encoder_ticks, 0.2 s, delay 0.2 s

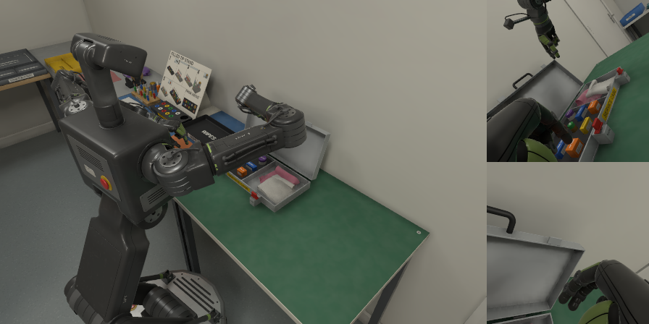R joints 102 32 -104 99 -124 97 -64, 564 -193 248, 15 -6 -99, 66 -74 14, 29, tips 15 25 124, 23 69 125, 6 69 125, -10 40 66, -21 39 59. L joints 102 75 -139 112 12 25 52, 396 210 126, 22 -45 -86, -36 78 -50, 19, tips 15 -23 124, 15 -70 126, 7 -44 74, -10 -40 66, -21 -39 60. Torso joints 458. Base. Camera -328 -752 937, 60 51 -62, 63 -78 -2
3204,2412,869,3179,635,3152,1318,29,15,25,124,23,69,125,6,69,125,-10,40,66,-21,39,59,3204,2901,462,3325,2189,2333,2635,19,15,-23,124,15,-70,126,7,-44,74,-10,-40,66,-21,-39,60,458,0,0,2048

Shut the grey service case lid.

3239,2370,843,3178,548,3113,1253,29,15,25,124,24,69,125,6,69,125,-10,41,66,-21,39,59,3205,2901,462,3325,2189,2333,2635,18,15,-23,124,15,-70,125,7,-44,73,-10,-41,65,-21,-39,60,458,0,0,2048
